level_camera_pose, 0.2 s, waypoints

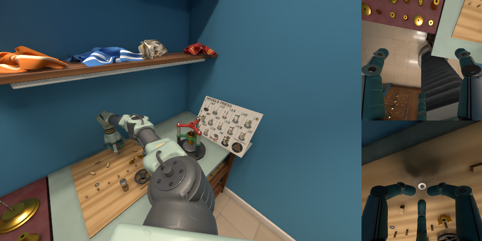R -407 595 584, 0 100 0, 100 0 -6, 26, tips 0 -22 132, 18 10 132, -18 11 132. L -420 309 -20, 0 100 0, 10 0 99, 142, tips 0 82 147, 71 -41 147, -71 -41 147. Base. Head -84 32. Camera 634, 0 53 85, 100 0 0
R398649396500600500600500494026t500500500i500500500m500500500 L395577245500600500510500599142t500500500i500500500m500500500 B500500500 E500500

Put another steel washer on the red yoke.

R399653396
